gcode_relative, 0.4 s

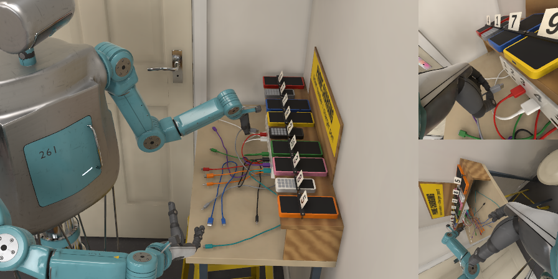R 433 125 201, -59 78 21, 35 48 -80, 96, tips 15 -12 123, 21 106 124, 4 106 125. L 187 701 74, 23 20 -95, 64 -77 0, 0, tips 17 -36 106, 19 -54 109, 6 -45 63. Base. Camera 1093 -535 1072, -55 62 -56, 75 67 0

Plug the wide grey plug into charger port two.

T2 G91 G1 X0.6 Y-3.6 Z1.0 A0.0 B0.0 C-1.3 S0.5
